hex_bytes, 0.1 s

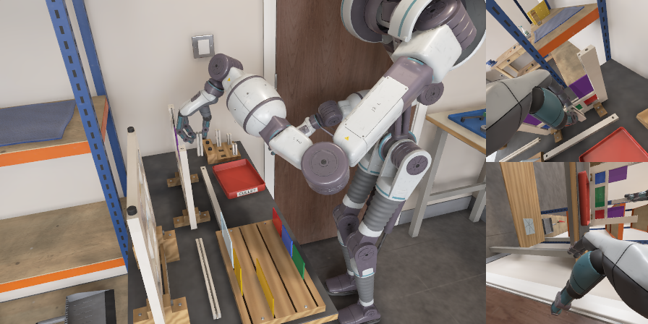R 160 794 1412, -45 69 57, -78 1 -63, 119, tips 21 -14 152, 30 130 154, 6 130 154. L -177 560 1090, 3 100 5, 98 -4 21, 20, tips 30 -36 155, 31 -70 154, 5 -84 154. Base. Camera 774, -2 53 85, 100 4 0

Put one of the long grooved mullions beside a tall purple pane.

80080080080080080000080080080080080080080080080071076B7B380280A80FF46800800800800800800800800800800800800
